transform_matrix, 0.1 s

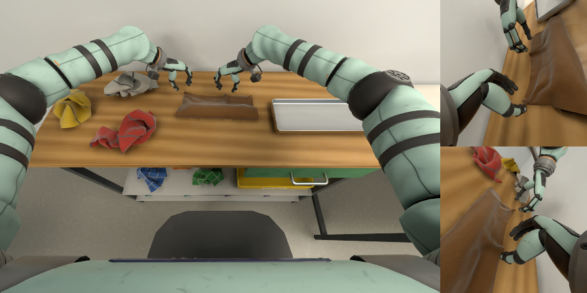R 607 -24 901, 0 2 -100, 31 95 2, 37, tips 12 15 104, 18 64 105, 3 64 105. L 624 138 899, -5 -3 -100, -58 81 0, 33, tips 12 -16 104, 18 -62 105, 3 -62 105. Base. Head 0 55. Camera 129 1 1353, 47 0 -88, 0 -100 0
right matrix: -0.949 0.315 0.003 0.607 0.315 0.949 0.024 -0.024 0.005 0.024 -1.000 0.901; gripper: 0.037; thumb: 0.012 0.015 0.104; index: 0.018 0.064 0.105; middle: 0.003 0.064 0.105
left matrix: -0.812 -0.582 -0.049 0.624 -0.581 0.813 -0.032 0.138 0.058 0.003 -0.998 0.899; gripper: 0.033; thumb: 0.012 -0.016 0.104; index: 0.018 -0.062 0.105; middle: 0.003 -0.062 0.105
base: 0.000 0.000 0.000
head: -0.002 0.960

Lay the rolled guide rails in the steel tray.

right matrix: -0.886 0.464 -0.010 0.596 0.463 0.885 0.043 -0.030 0.029 0.034 -0.999 0.906; gripper: 0.040; thumb: 0.012 0.013 0.104; index: 0.018 0.066 0.105; middle: 0.004 0.065 0.105
left matrix: -0.739 -0.673 -0.040 0.612 -0.671 0.740 -0.047 0.130 0.061 -0.007 -0.998 0.905; gripper: 0.037; thumb: 0.012 -0.015 0.104; index: 0.018 -0.064 0.105; middle: 0.003 -0.065 0.105
head: -0.004 0.960
